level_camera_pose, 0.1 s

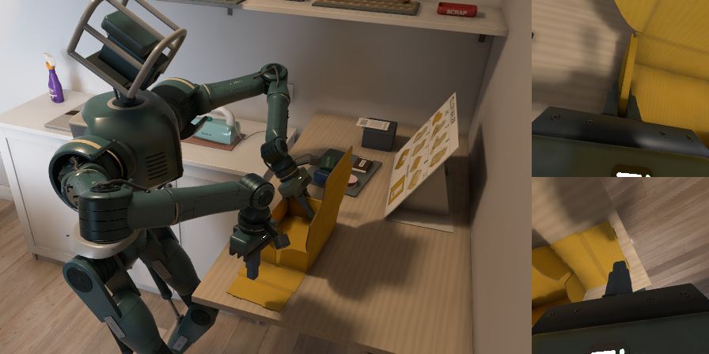R -9 729 822, -1 100 -3, -57 -3 -82, 0. L 155 784 1145, 55 79 -26, -43 0 -90, 9. Base. Camera 1726, 1 51 86, 100 -3 0
R498682455499600497443497418000 L539696536555579474457500410009 B500500500

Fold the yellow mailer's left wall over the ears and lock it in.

R496690452498600497453496412000 L539699537555580474457500410008
